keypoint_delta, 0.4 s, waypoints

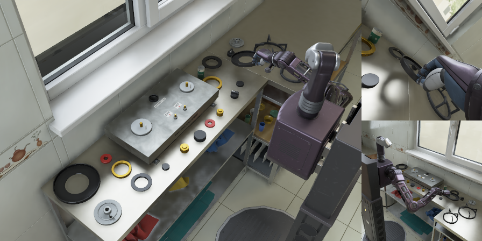R 357 1151 1412, -22 91 34, -49 -41 77, 0, tips 12 37 102, 20 45 105, 5 45 106, -9 36 47, -18 35 43. Base. Camera 1232, 0 74 67, 100 0 0

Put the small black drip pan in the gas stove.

R384465423491500496487500493t506534476i494477487m498476482r500500500l500500500 B500500500
